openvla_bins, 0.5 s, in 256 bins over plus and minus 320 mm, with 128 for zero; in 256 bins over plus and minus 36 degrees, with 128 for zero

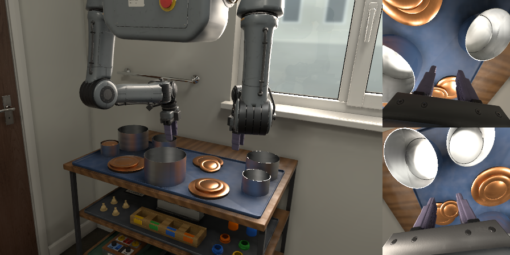R 187 67 1254, -2 91 41, -47 35 -81, 44. L -87 34 1384, 6 92 38, 36 -37 85, 44. Base. Camera 576, 3 -96 -29

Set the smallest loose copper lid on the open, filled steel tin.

111 139 147 138 127 126 120 168 142 120 134 149 128 120 128 128 128
